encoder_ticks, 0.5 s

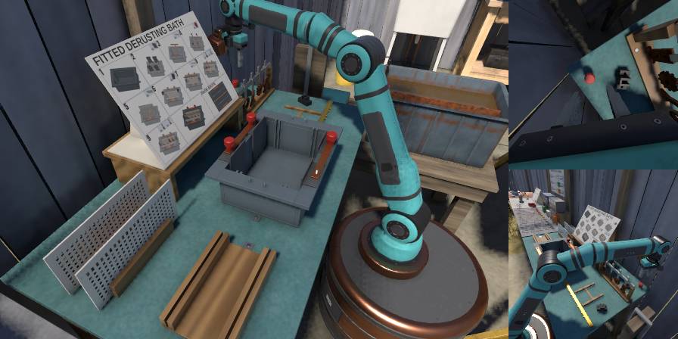R joints 10 26 61 0 93 -89, 895 -154 118, 0 0 -100, -98 19 0, 47. Base. Camera 147 934 639, 39 -65 -65, -86 -52 0
2167,2341,2746,2048,3104,1031,47,0,0,2048

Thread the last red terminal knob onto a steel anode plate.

2169,2347,2806,2049,3038,998,47,0,0,2048
